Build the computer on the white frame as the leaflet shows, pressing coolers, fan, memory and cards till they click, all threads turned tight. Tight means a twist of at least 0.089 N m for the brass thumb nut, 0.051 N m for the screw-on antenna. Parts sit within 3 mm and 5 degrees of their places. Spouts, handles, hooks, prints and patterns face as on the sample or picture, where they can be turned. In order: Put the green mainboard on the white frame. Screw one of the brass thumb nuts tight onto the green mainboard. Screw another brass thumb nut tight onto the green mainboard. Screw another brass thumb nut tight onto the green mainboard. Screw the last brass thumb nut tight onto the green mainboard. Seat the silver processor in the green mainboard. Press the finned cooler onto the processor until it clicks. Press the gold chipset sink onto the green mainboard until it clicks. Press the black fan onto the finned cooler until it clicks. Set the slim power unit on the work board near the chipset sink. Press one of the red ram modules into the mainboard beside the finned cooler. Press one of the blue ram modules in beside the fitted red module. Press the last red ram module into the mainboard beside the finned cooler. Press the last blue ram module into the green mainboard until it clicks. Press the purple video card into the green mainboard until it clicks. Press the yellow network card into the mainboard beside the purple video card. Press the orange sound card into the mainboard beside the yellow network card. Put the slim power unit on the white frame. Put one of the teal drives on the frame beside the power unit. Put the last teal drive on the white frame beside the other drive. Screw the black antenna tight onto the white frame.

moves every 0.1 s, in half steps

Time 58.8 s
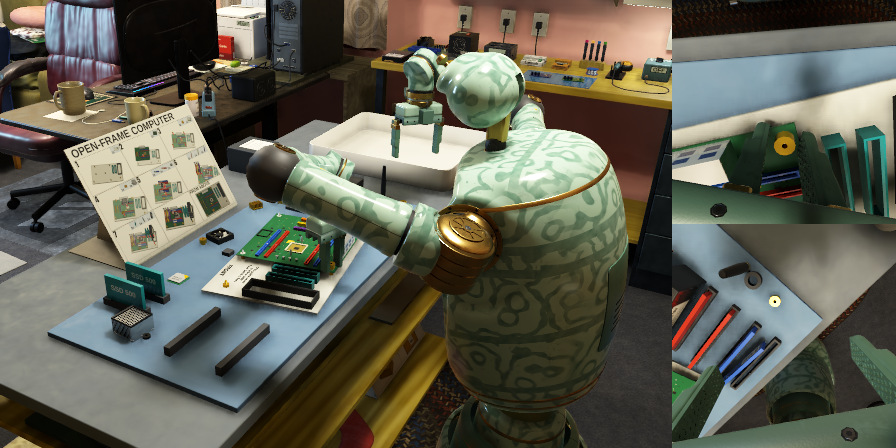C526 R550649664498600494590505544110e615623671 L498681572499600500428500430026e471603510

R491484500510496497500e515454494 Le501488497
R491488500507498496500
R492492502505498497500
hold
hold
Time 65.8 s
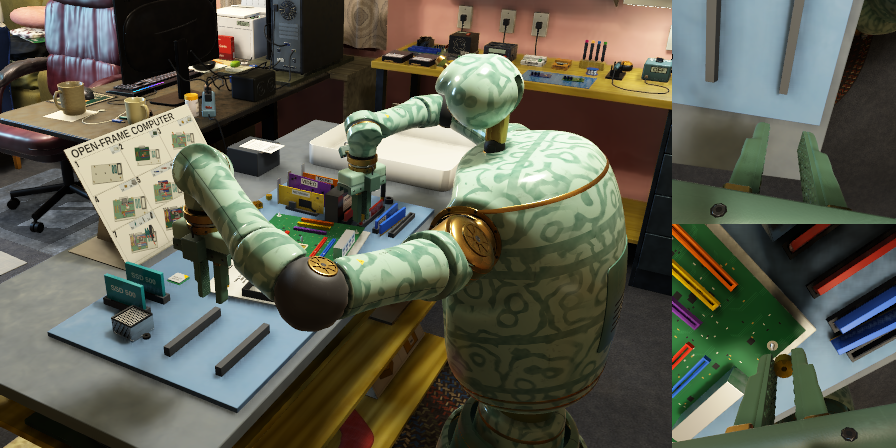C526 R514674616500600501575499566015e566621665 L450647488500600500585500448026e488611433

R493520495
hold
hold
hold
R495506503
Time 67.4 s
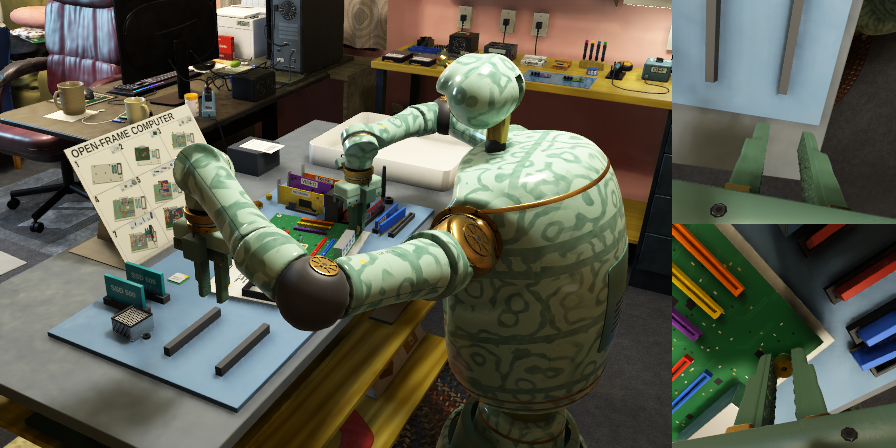C526 R512680616499600499575501566015e564625665 L450647488500600500585500448026e488611433

hold
hold
R498512501500542500500
R498512501500586500500
R498512501499606498500
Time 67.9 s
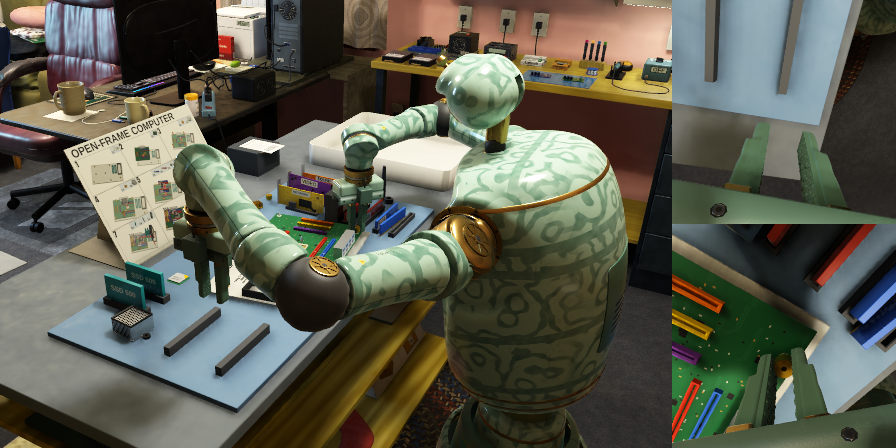C526 R512680616499600500591501541015e565626665 L450647487500600500585500448026e489612433

R497512499499608498500
R497512499499608498500
R497512499497606499500
R496512500498606501500
R496512500499608498500e507530501
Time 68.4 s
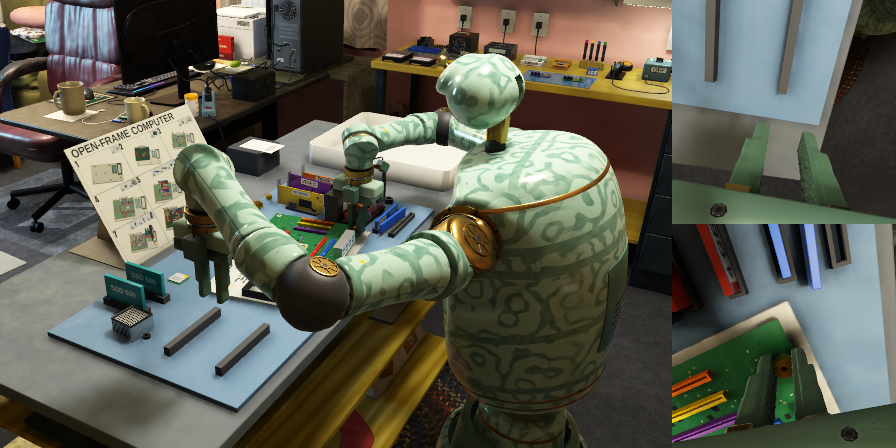C526 R513680616499600500580501440015e565632665 L450647487500600500585500448026e488611433

R496512500499608498500e506532499
R496512500499608498500e506530499
R496512500500608500500
R496512500500608500500
R496512500499608498500
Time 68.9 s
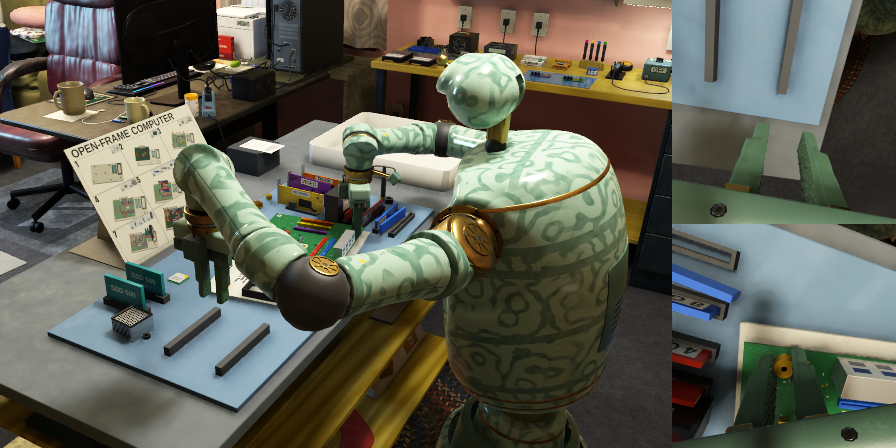C526 R513680616499600500495500400015e564639663 L450647487500600500585500448026e489611433

R496512500499608498500
R496512500499608498500e505512502
R496510500500608500500e506502503
R496510500500606500500e506500503
R496510500499608498500e506502503
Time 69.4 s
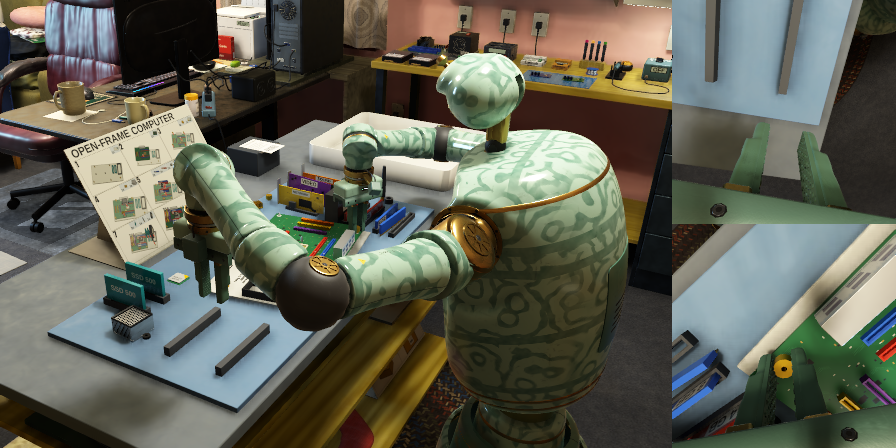C526 R513680616499600500415499448015e564642663 L450647487500600500585500448026e489611433

R496510500499608498500e506502503
R496510500500608500500e507498505
R496510500500606500500e507496505
R497510502499608498500e507498505
R497510502499608498500e507500505
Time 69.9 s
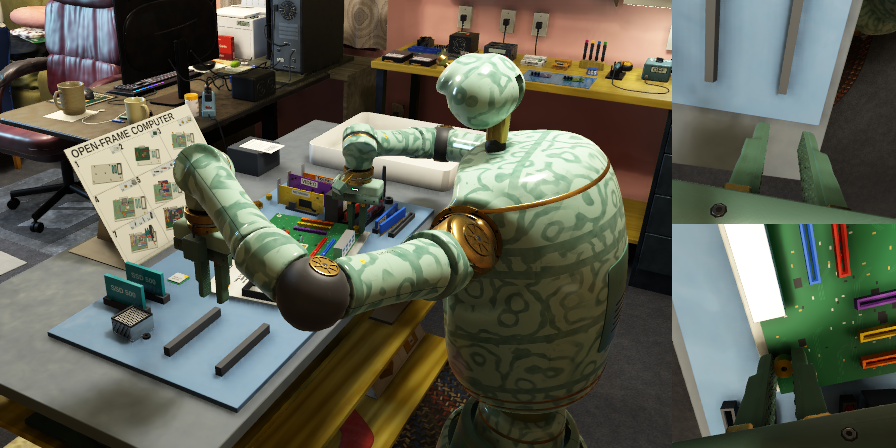C526 R512680616499600500409499542015e564642663 L450647487500600500585500448026e489611433

R496510500499608498500e505510502
R496510500499608498500
R497510499497600499500
R497510499498564501500
hold
